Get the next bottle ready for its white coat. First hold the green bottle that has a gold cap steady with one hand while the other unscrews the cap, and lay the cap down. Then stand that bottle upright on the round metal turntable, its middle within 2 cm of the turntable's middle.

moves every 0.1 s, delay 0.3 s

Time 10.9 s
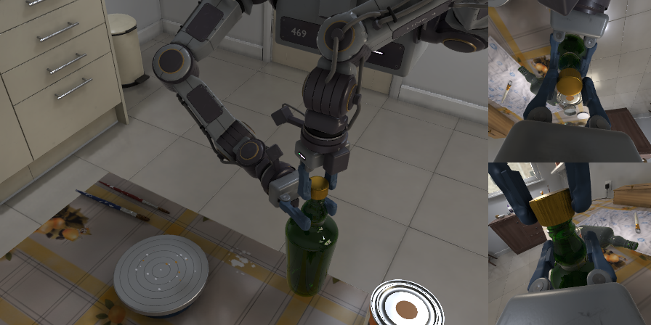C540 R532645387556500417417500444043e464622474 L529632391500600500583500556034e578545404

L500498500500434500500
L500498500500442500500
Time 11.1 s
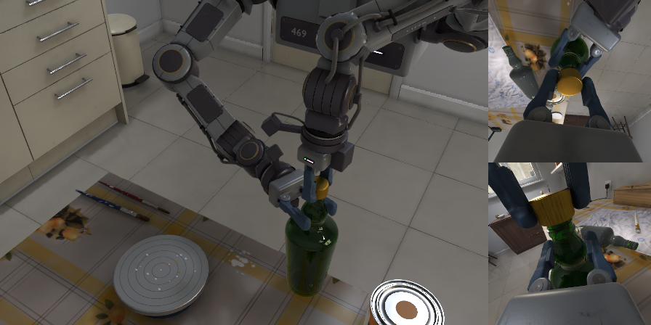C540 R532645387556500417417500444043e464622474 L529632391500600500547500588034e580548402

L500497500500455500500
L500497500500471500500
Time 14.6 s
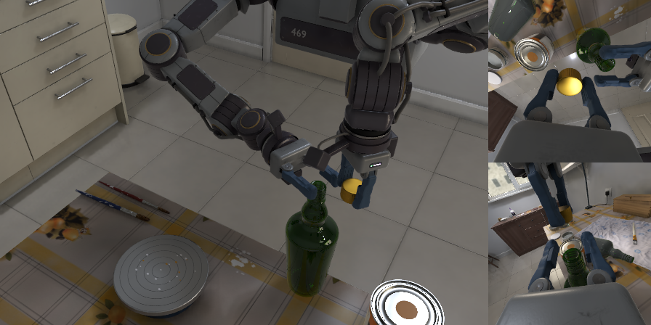C540 R532628388556500417417500444044e458614474 L540622379500600500469500595034e591547399

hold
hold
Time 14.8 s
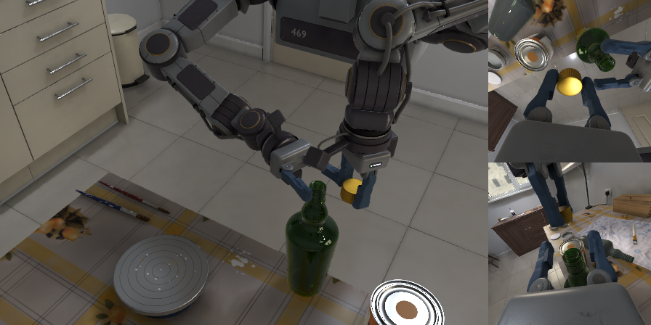C540 R532628388556500417417500444062e458614474 L540622379500600500469500595034e591547399

R499501500
R499506500
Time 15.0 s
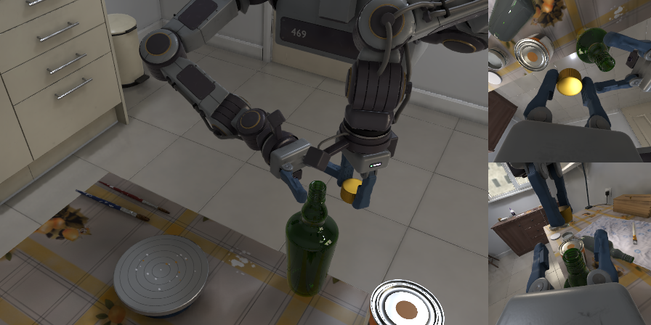C540 R532628388556500417417500444072e458614474 L540622379500600500469500595034e591547399

R499514499
R498526499
R498536499
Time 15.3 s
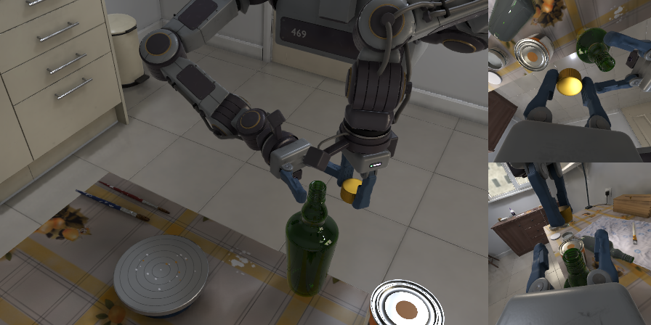C540 R532628388556500417417500444072e458614474 L540622379500600500469500595034e591547399

R497539499
R498535499
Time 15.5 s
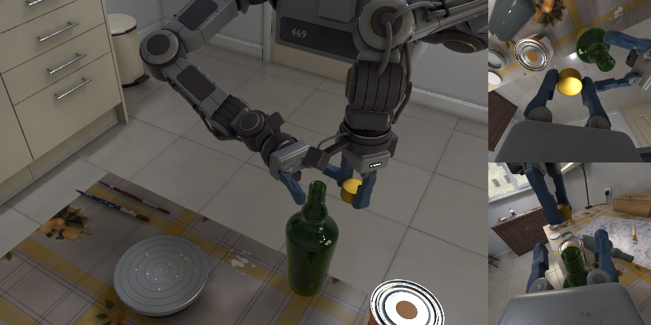C540 R531629387556500417417500444072e459615474 L540622379500600500469500595034e591547399

R498526499
R499518499
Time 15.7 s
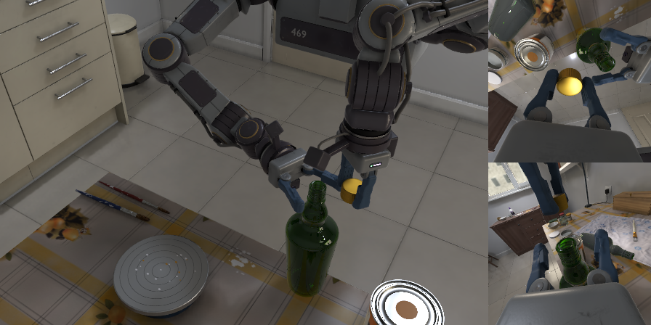C540 R531634387556500417417500444072e460617474 L540622378500600500469500595034e591547399

hold
R500505500
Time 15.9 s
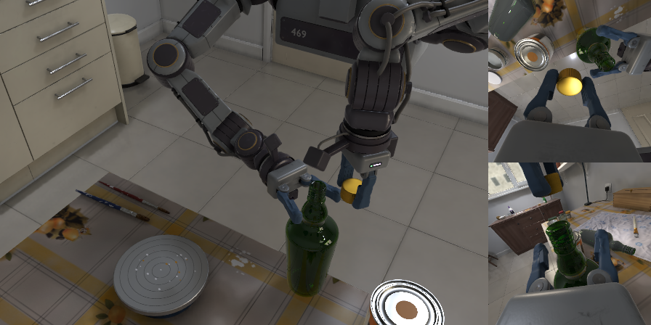C540 R531642387556500417417500444072e462621475 L540622379500600500469500595034e591547399

hold
hold
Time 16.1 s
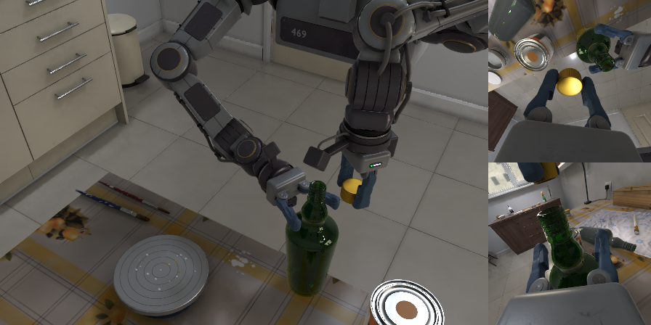C540 R530644387556500417417500444072e463621475 L540622379500600500469500595034e591547399

hold
R500500500500500500460
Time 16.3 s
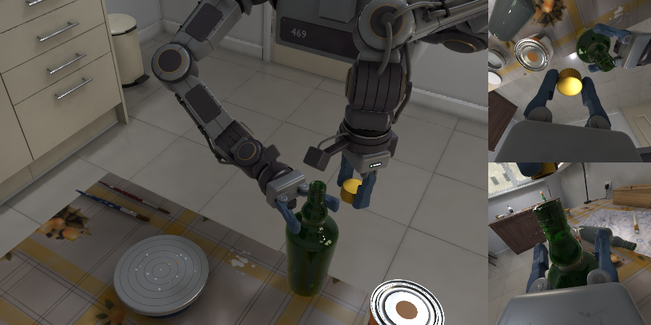C540 R530645387556500417417500444072e463622475 L540622378500600500469500595034e591547399

R500500500500500500460
R500500500500500500460
R500500500500500500460
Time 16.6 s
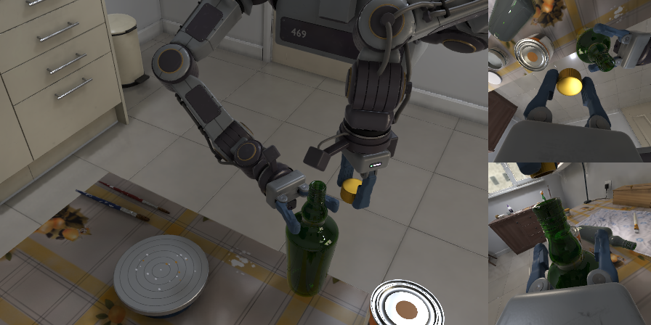C540 R530645387556500417417500444072e463622475 L540622379500600500469500595034e591547399

R500500500500500500460
R500500500500500500460
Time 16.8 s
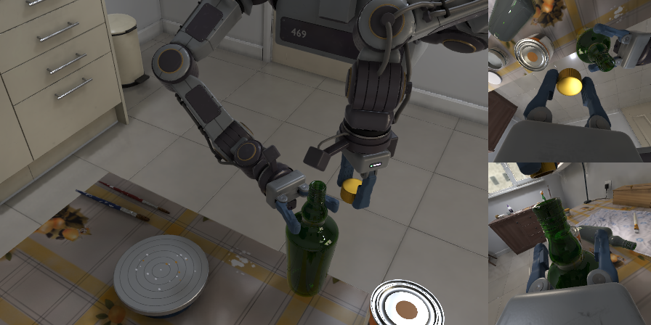C540 R530645387556500417417500444069e463622475 L540622379500600500469500595034e591547399

R499500500500500500460
R500500500500500500490
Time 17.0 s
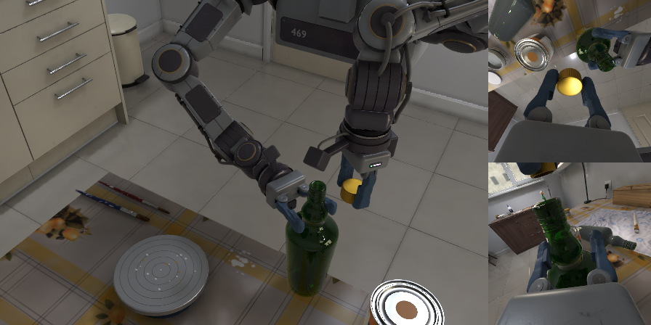C540 R530645387556500417417500444053e463622475 L540622379500600500469500595034e591547399

R500500500500500500490
R500500500500500500490
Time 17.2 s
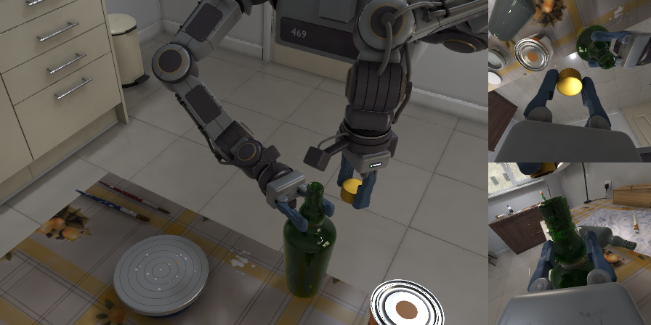C540 R530645387556500417417500444043e463622475 L540622379500600500469500595034e591547399

R500499500
R500495500
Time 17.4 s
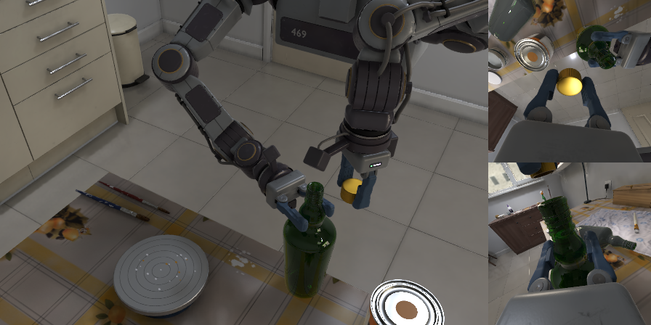C540 R530645387556500417417500444043e463622475 L540622378500600500469500595034e591547399

R500490500
R500478499
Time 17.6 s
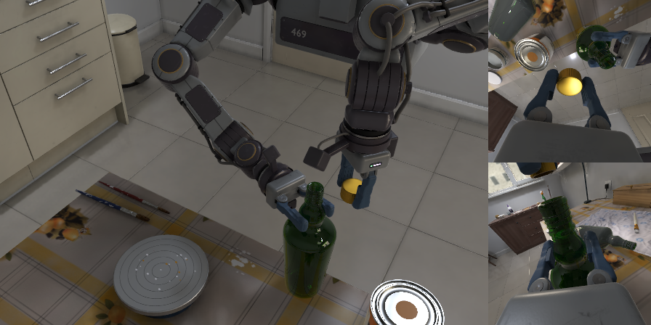C540 R530645387556500417417500444043e463622475 L540622379500600500469500595034e591547399

R500468499
R500460499499500500500
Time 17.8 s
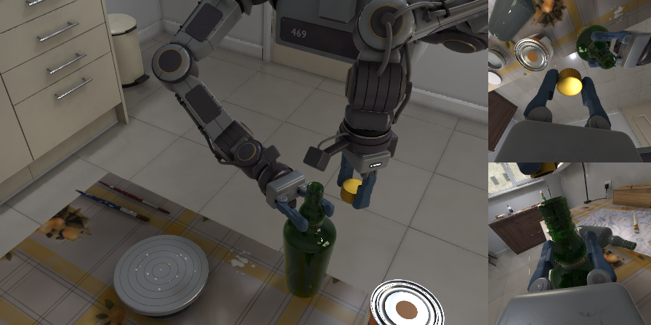C540 R530645387556500417417500444043e463621475 L540622379500600500469500595034e591547399

R500459499
R499465499
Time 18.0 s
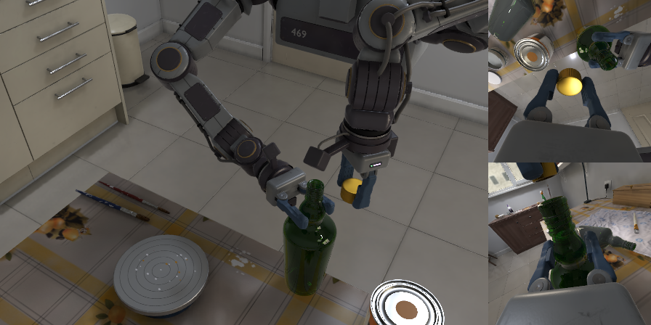C540 R530642387556501417417500444043e461619474 L540622379500600500469500595034e591547399

R500475500
R500485500
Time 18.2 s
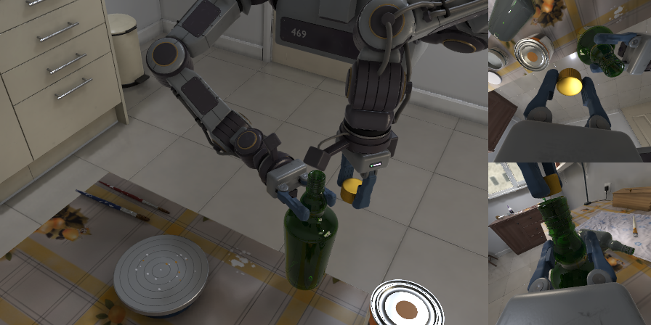C540 R531637387556501417417500444043e460618474 L540622379500600500469500595034e591547399

hold
hold
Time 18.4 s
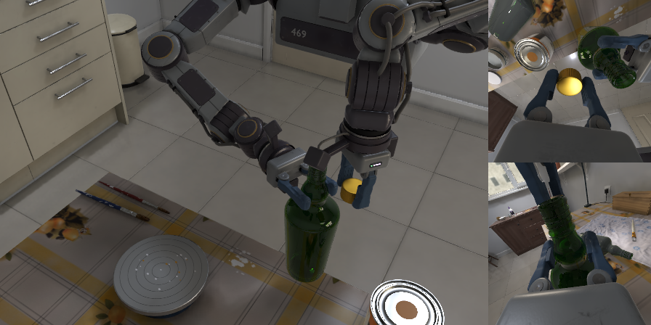C540 R530631387556501417417500444043e459614474 L540622379500600500469500595034e591547399

hold
hold
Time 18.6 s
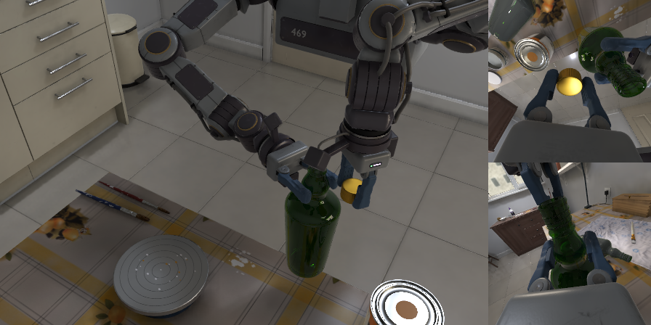C540 R530628387556500417417500444043e458613474 L540622379500600500469500595034e591547399

R495498499
R488498499500501500500 L500501500
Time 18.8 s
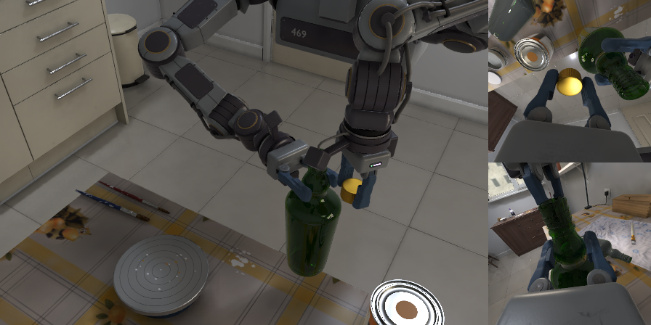C540 R530628387556500417417500444043e458613474 L540622379500600500469500595034e591547399

R475496499500502500500 L499504501
R463495499500503500500 L498510502
R451494498500505500500e482492523 L495520503
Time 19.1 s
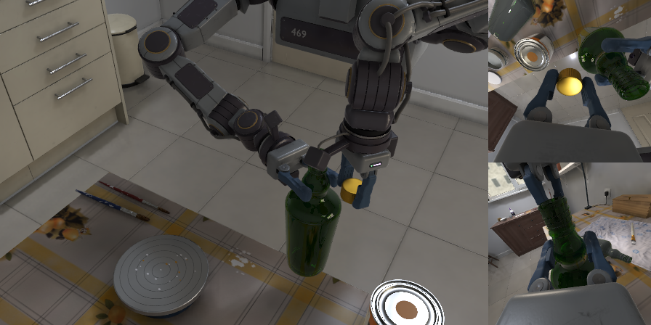C540 R530628387556500417417500444043e458613474 L540622379500600500469500595034e591547399

R443493497499505500500 L493531505
R438493497499506500500 L491544507
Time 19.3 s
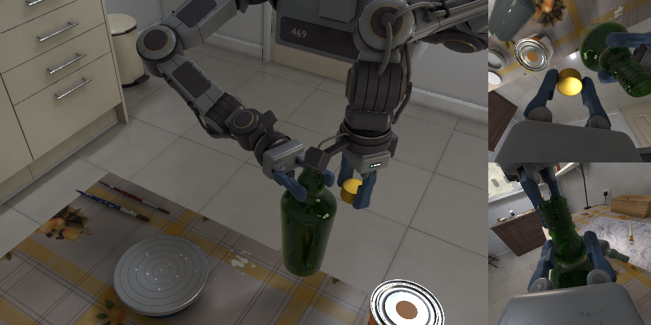C540 R527627387555500417417500445043e456612475 L540623379500600500470500595034e591547399

R435493497499506500500 L489554510
R435494498500506501500 L487561511
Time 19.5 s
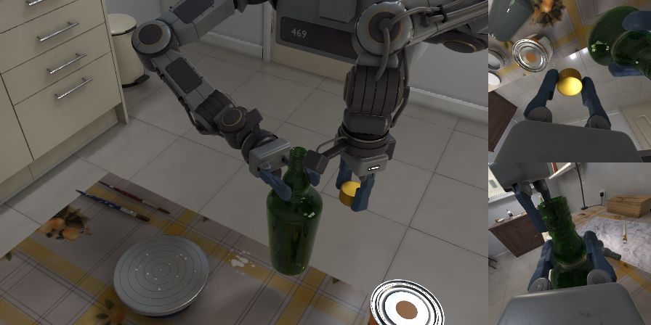C540 R520626387554500416416500446043e453610478 L540625379500600500470500595034e590549398

R435495498500506501500 L486565512
R435497498500505501500 L485566512
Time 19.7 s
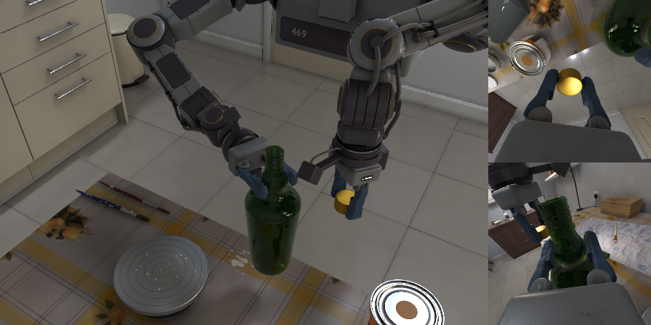C540 R511626386551500414414500449043e450609482 L538631380500600500469500595034e588551396

R435497498499505500500 L485567513
R436499498499506500500 L486567513
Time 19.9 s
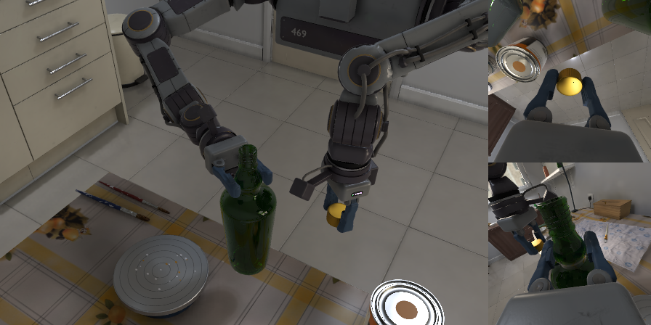C540 R500625386548500412412500452043e448606486 L536641382500600500470500595034e585556394

R438500498500506500500 L486567512
R445501498500505500500 L488565510
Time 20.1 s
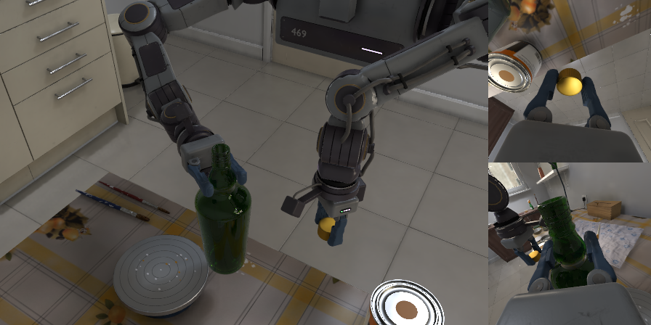C540 R487624386545500411411500455043e445604491 L533654384500600501470500595034e578566392

R453502498500504500500 L491562508
R467503499500503500500 L494556505
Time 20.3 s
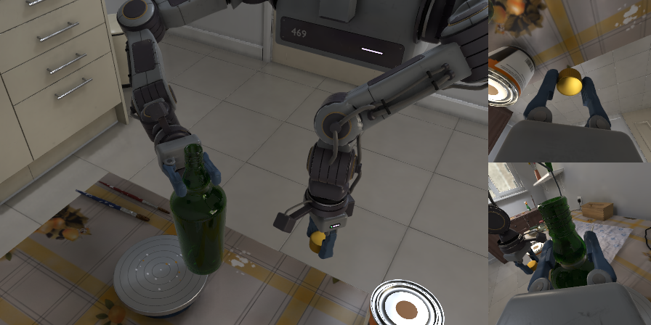C540 R477624386543500409409500457043e445603493 L531665386500600501470499595034e574573392

R478505499 L497549503
R489503499500502500500 L498540501
